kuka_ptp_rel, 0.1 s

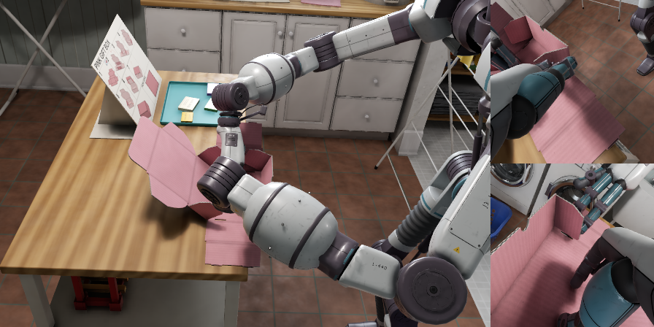R joints 58 36 -62 94 82 -63 -46, 616 -37 863, -1 1 -100, 2 100 1, 25, tips 21 27 153, 22 89 154, 9 54 93. L joints 48 40 -41 95 77 -91 -70, 608 221 890, 6 19 -98, 28 94 20, 34, tips 73 -128 91, 38 -177 119, 5 -189 126. Torso joints 550. Base. Camera 647 1052 1772, -4 -79 -61, -100 1 6

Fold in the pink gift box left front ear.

R: GRIP(29.0)
L: PTP_REL {A1 1.25, A2 -1.73, A3 -1.57, A4 -0.98, A5 -0.57, A6 -1.26, A7 -1.66}
L: GRIP(34.3)
